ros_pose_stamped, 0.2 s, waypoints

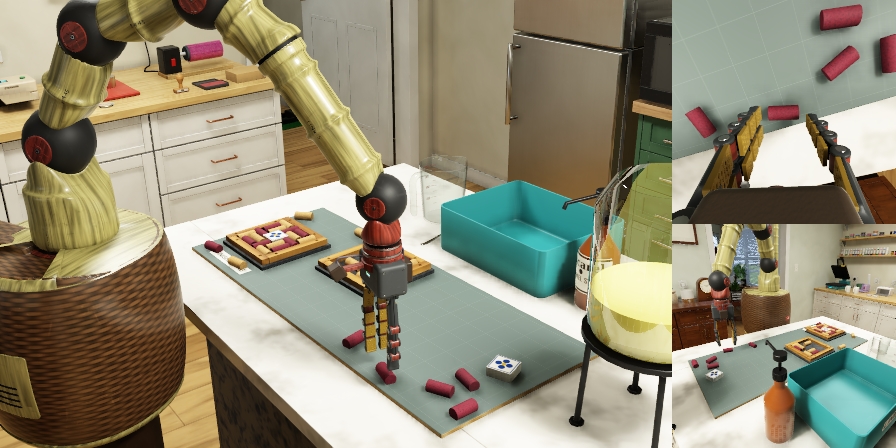R 168 -584 67, 0 0 -100, -62 -79 0, 56. Base. Camera -879 -1191 832, 76 51 -40, 54 -84 -5
pose: {position: {x: 0.1680, y: -0.5838, z: 0.0667}, orientation: {x: -0.945, y: 0.327, z: 0.001, w: 0.001}}
gripper: {position: 0.0563}
base: {forward: 0.0000, left: 0.0000, turn_left: 0.000}

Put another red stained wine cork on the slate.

pose: {position: {x: 0.1682, y: -0.5835, z: 0.0560}, orientation: {x: -0.945, y: 0.327, z: 0.001, w: 0.001}}
base: {forward: 0.0000, left: -0.0001, turn_left: 0.000}
